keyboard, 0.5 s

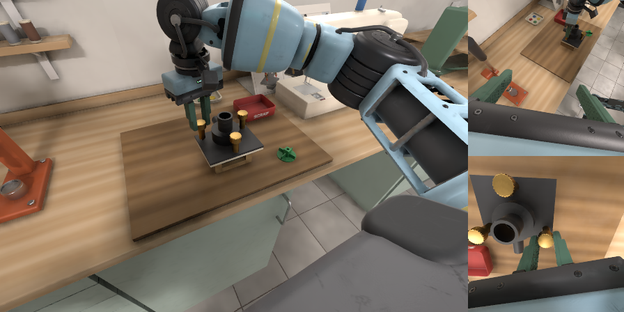R -79 274 390, 0 100 0, -75 0 -66, 25. L -386 29 125, 39 67 63, 76 16 -63, 110. Base. Head -29 45. Camera 1304, 0 70 71, 100 0 0

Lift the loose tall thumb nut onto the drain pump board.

R> a9 r21 s7 e10 x10
